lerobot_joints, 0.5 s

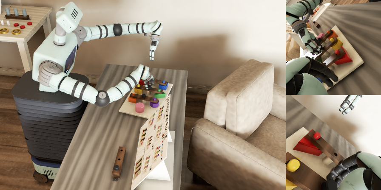R joints 82 26 -49 73 95 -76 6, 608 53 74, 1 3 -100, 36 93 3, 20, tips 12 24 104, 18 57 105, 2 56 105. L joints 70 63 -32 66 145 -114 -35, 593 320 125, 0 0 -100, -1 100 0, 42, tips 12 -12 104, 18 -66 105, 3 -67 106. Torso joints 145. Base. Camera 814 -1521 1260, -12 78 -62, 99 16 1
{"right_j1.pos": 81.6, "right_j2.pos": 25.7, "right_j3.pos": -48.7, "right_j4.pos": 72.8, "right_j5.pos": 95.1, "right_j6.pos": -75.9, "right_j7.pos": 6.4, "right_grip.pos": 24, "right_thumb_x.pos": 12.0, "right_thumb_y.pos": 24.2, "right_thumb_z.pos": 104.2, "right_index_x.pos": 18.0, "right_index_y.pos": 56.5, "right_index_z.pos": 105.4, "right_middle_x.pos": 2.1, "right_middle_y.pos": 56.4, "right_middle_z.pos": 105.5, "left_j1.pos": 70.0, "left_j2.pos": 62.7, "left_j3.pos": -32.5, "left_j4.pos": 65.9, "left_j5.pos": 145.2, "left_j6.pos": -114.0, "left_j7.pos": -34.8, "left_grip.pos": 53, "left_thumb_x.pos": 12.3, "left_thumb_y.pos": -11.5, "left_thumb_z.pos": 104.5, "left_index_x.pos": 18.0, "left_index_y.pos": -66.3, "left_index_z.pos": 105.4, "left_middle_x.pos": 3.3, "left_middle_y.pos": -66.6, "left_middle_z.pos": 105.8, "t1.pos": 145.3, "forward.pos": 0.0, "left.pos": 0.0, "turn_left.pos": 0.0}

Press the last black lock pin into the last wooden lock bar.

{"right_j1.pos": 85.7, "right_j2.pos": 30.6, "right_j3.pos": -47.4, "right_j4.pos": 77.8, "right_j5.pos": 99.4, "right_j6.pos": -81.1, "right_j7.pos": 14.4, "right_grip.pos": 50, "right_thumb_x.pos": 12.4, "right_thumb_y.pos": 12.6, "right_thumb_z.pos": 104.2, "right_index_x.pos": 18.1, "right_index_y.pos": 65.5, "right_index_z.pos": 105.4, "right_middle_x.pos": 2.7, "right_middle_y.pos": 65.5, "right_middle_z.pos": 105.4, "left_j1.pos": 70.0, "left_j2.pos": 62.7, "left_j3.pos": -32.5, "left_j4.pos": 65.9, "left_j5.pos": 145.2, "left_j6.pos": -114.0, "left_j7.pos": -34.8, "left_grip.pos": 53, "left_thumb_x.pos": 12.4, "left_thumb_y.pos": -11.0, "left_thumb_z.pos": 104.5, "left_index_x.pos": 18.0, "left_index_y.pos": -66.5, "left_index_z.pos": 105.4, "left_middle_x.pos": 3.2, "left_middle_y.pos": -66.5, "left_middle_z.pos": 105.8, "t1.pos": 145.4, "forward.pos": -0.1, "left.pos": 0.1, "turn_left.pos": 0.0}
